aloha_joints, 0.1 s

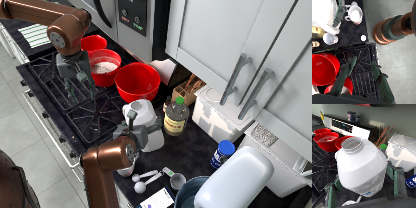R joints 29 28 -35 127 20 -75 9, 608 -47 229, 70 45 -55, 66 -69 28, 108. L joints 87 61 -72 103 -80 91 126, 480 151 284, 0 0 -100, -91 42 0, 55. Torso joints 545. Camera 293 -419 930, 45 45 -77, 76 -65 6
[1.524, 1.056, -1.248, 1.793, -1.399, 1.597, 2.196, 0.40, 0.510, 0.493, -0.608, 2.225, 0.357, -1.304, 0.160, 0.78, 0.545]

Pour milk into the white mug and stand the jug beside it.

[1.524, 1.058, -1.248, 1.796, -1.399, 1.596, 2.198, 0.40, 0.487, 0.396, -0.619, 2.263, 0.400, -1.362, 0.275, 0.74, 0.545]
